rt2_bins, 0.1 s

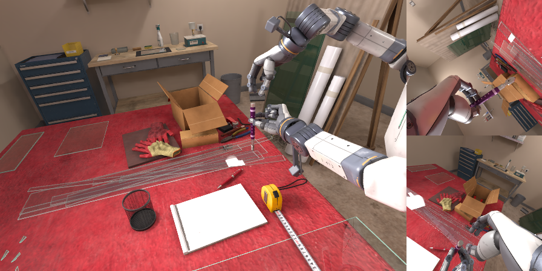R 474 107 330, 16 27 -95, 83 -56 -2, 25, tips 15 27 125, 23 66 125, 6 67 125, -10 40 66, -22 39 59. L 467 140 243, 98 -17 -10, 18 98 13, 10, tips 14 -34 124, 23 -59 125, 6 -59 125, -10 -43 56, -22 -41 51. Camera 266 737 579, 48 -70 -53, -85 -51 -9

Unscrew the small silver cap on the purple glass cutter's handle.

0 123 127 129 130 129 119 189 128 128 128 128 128 128 128 128 128 128 128 128 128 128 128 127 127 128 135 116 129 255 128 128 128 128 128 128 128 128 128 128 128 128 128 128 128
